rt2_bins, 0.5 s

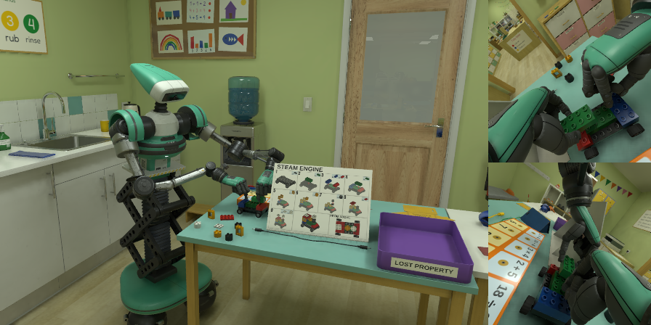R 507 146 78, 41 21 -89, 87 18 45, 0, tips 21 43 80, 18 44 123, 6 44 74, -10 40 66, -22 39 60. L 579 170 85, -9 -2 -100, -25 97 0, 14, tips 16 -27 124, 15 -67 125, 7 -45 63, -10 -43 56, -22 -42 51. Base. Camera 1620 -1143 655, -64 73 -23, 75 66 1

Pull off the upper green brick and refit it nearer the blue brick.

0 104 66 136 148 179 114 255 128 128 128 128 130 128 128 128 128 128 128 128 128 128 128 116 127 126 126 130 120 255 128 128 128 128 128 128 128 128 128 128 128 128 128 128 128 128 128 128
